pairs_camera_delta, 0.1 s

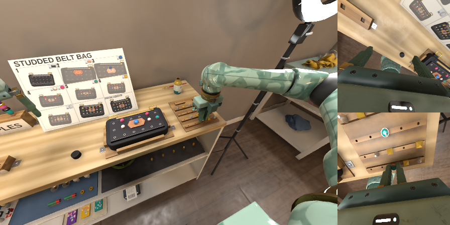R 156 26 549, 0 72 70, 93 -25 26, 14. L -455 29 343, 0 72 69, 74 -47 48, 110. Base. Camera 1280, 0 -72 -70

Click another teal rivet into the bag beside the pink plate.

R: position x=-1 y=-21 z=-21 rotation rx=-0.1 ry=+0.0 rz=+0.1 grip=-7 | L: position x=+0 y=+0 z=+0 | base forward=+0 left=+0 turn_left=+0.0
